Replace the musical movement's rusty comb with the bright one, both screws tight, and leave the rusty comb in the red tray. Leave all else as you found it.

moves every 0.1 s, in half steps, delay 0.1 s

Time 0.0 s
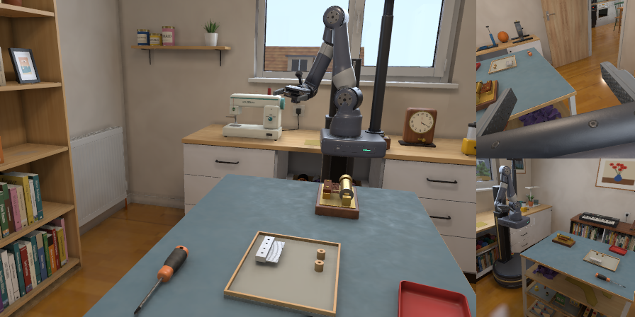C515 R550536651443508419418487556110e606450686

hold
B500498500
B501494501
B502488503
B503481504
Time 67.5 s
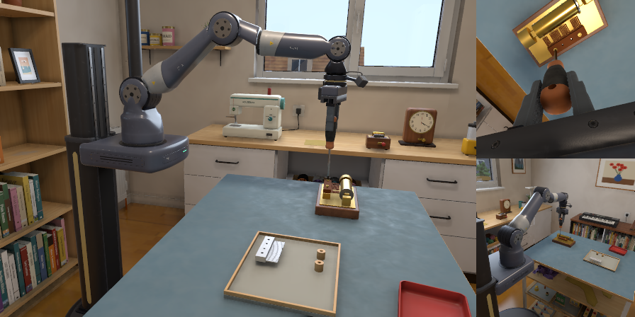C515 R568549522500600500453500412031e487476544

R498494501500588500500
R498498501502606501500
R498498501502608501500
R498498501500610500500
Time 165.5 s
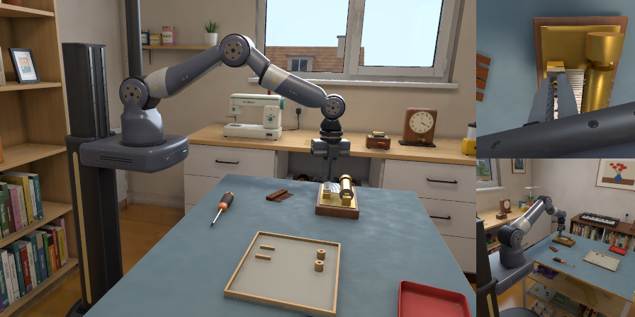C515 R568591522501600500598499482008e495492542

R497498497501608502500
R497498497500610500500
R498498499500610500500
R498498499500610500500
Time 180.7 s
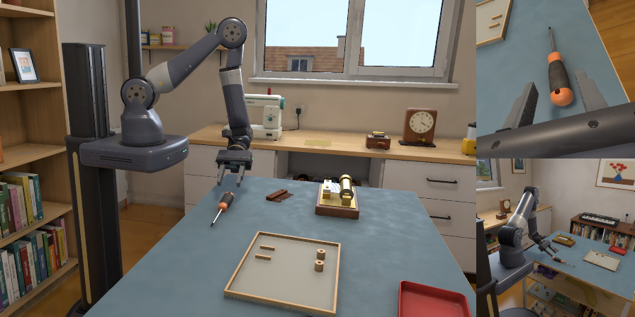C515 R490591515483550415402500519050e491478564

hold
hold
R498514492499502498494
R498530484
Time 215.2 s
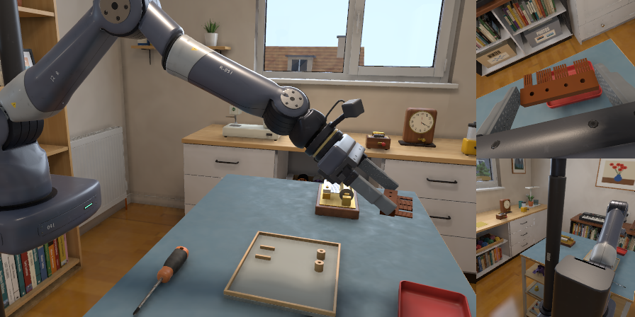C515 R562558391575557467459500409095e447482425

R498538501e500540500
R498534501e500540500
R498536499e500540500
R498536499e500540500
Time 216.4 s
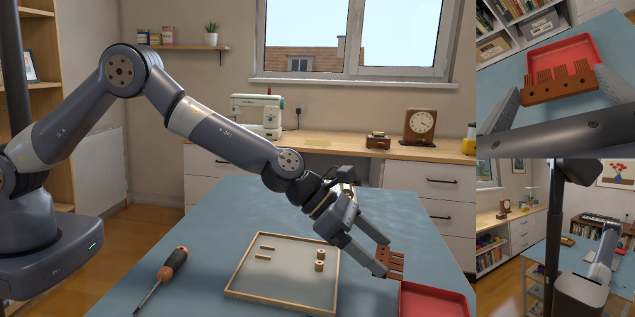C515 R562584391575557467459500409095e446507425

hold
hold
hold
R499500498
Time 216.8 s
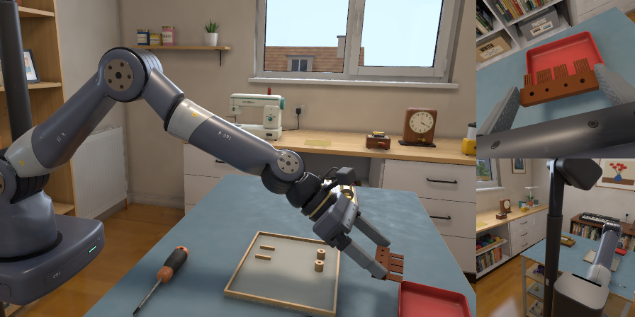C515 R562583391575557467459500409095e446506425

R512508491
R528518482
R548530471500498500500
R560536463
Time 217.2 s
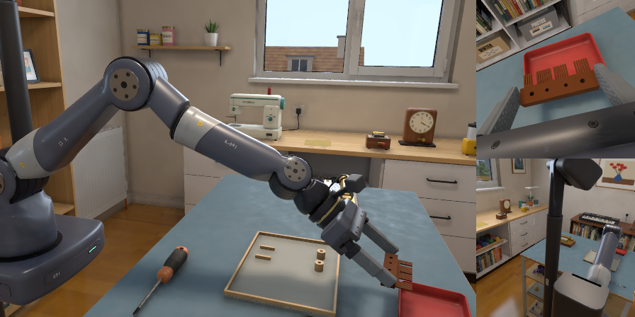C515 R568588387575558467460500409095e451514423

R560544463
R553544467499498498500
R532542479
R510538491
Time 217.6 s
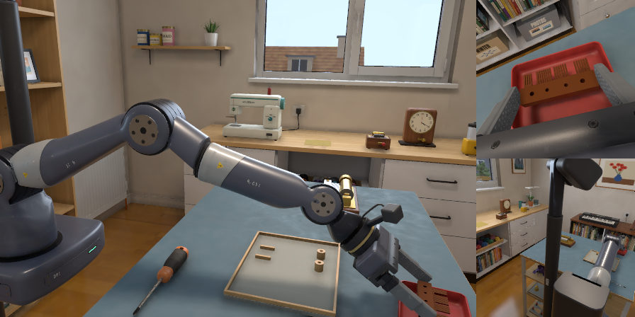C515 R580598381575558468461501408095e459533419

R502526499
R500516500
R498508501
hold
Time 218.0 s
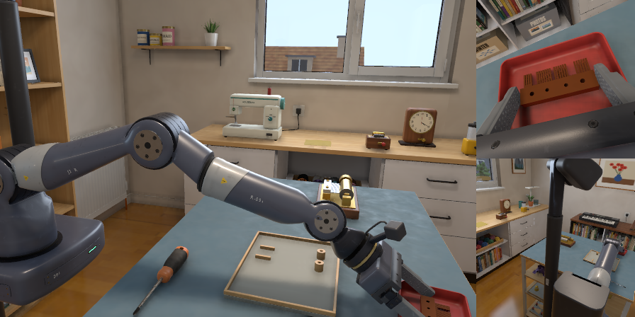C515 R580603381575557468461501408095e460537418

hold
R498500501
hold
R498502501
R498502501500500500510
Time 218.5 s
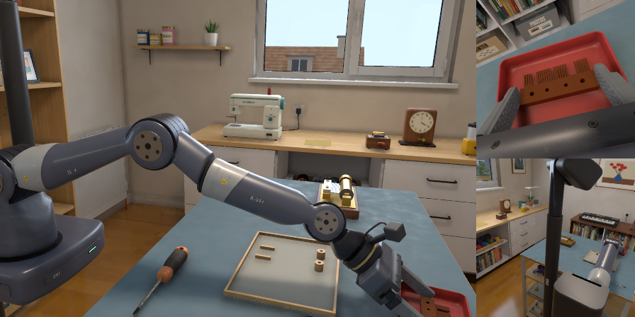C515 R580603381575557468461500408095e460537419

R498502501500500500508
hold
hold
R496496499
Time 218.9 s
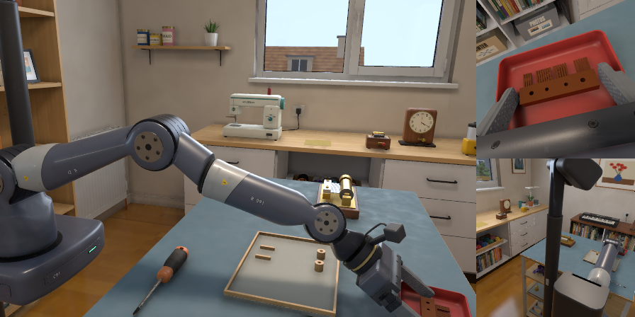C515 R580603381575557468461500408103e460537419

R496482499
R496466499
R488448503
R473438507
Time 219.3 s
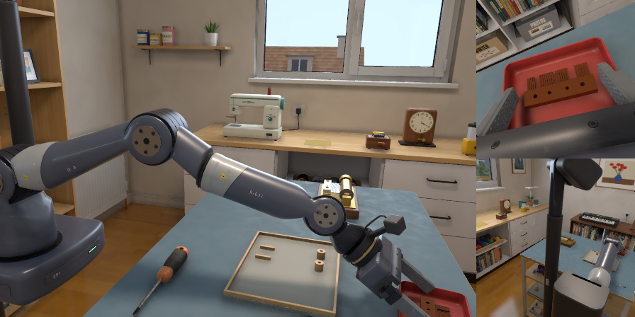C515 R579597381575557468460500408103e458532419

R452434513
R432438518
R425438522
R423440523
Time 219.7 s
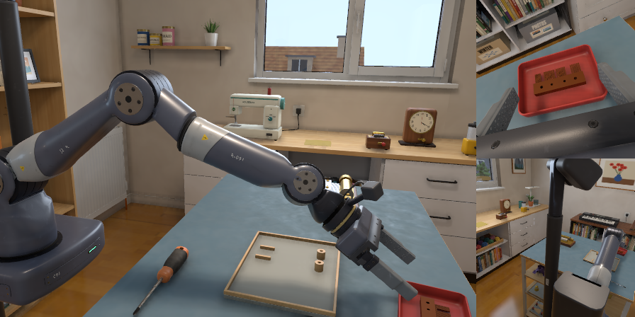C515 R566583384576557468461500408103e449511421

R429444519
R436452517
R454464512
R469476508
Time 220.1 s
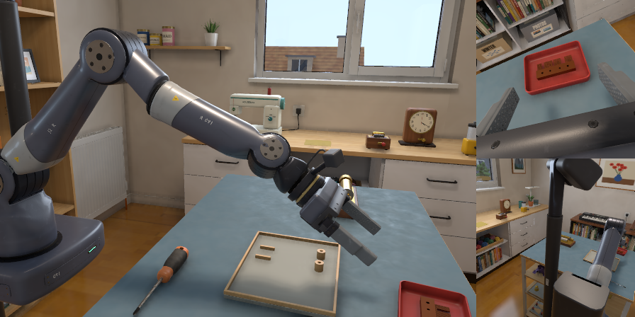C515 R553573388576557468461500408103e437497424

R485488504
hold
hold
hold
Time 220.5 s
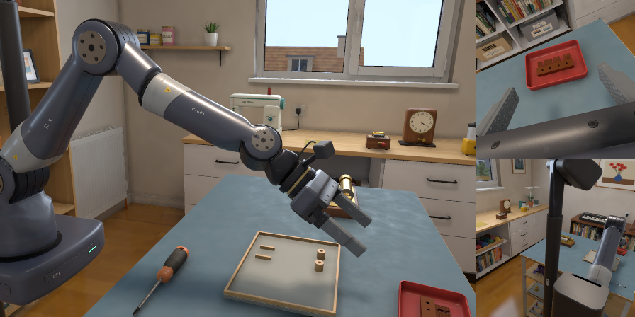C515 R551572389575557468461500408103e436495425

hold
hold
hold
hold
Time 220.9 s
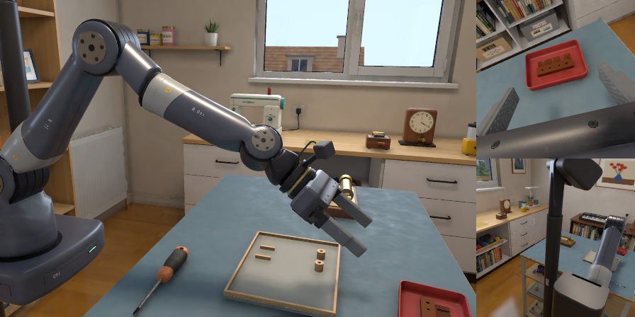C515 R551572389575557468461500408103e436495425

hold
hold
hold
hold
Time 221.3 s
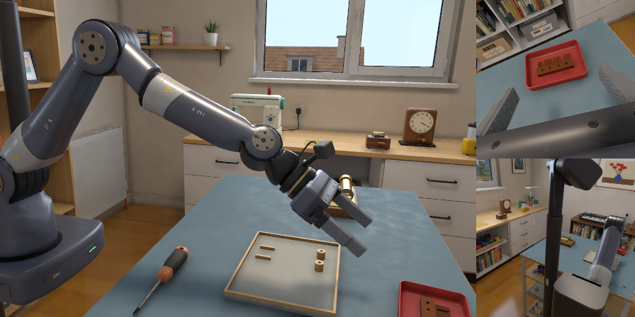C515 R551572389575557468461500408103e436495425

done
